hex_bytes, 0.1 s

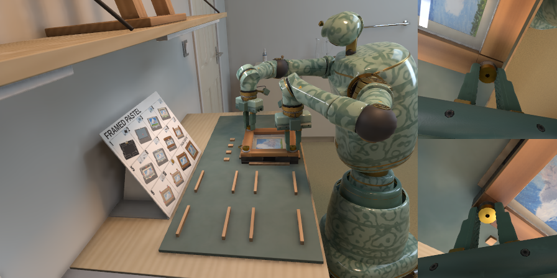R 126 462 1162, -2 100 -1, 64 0 -77, 22. L 246 461 937, 1 100 0, 100 -1 -5, 22. Base. Camera 531, -4 40 92, 100 10 0

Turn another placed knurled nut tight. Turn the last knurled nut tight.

8008008007FE8016B0E2B8008008007FE8076AEE2C800800800
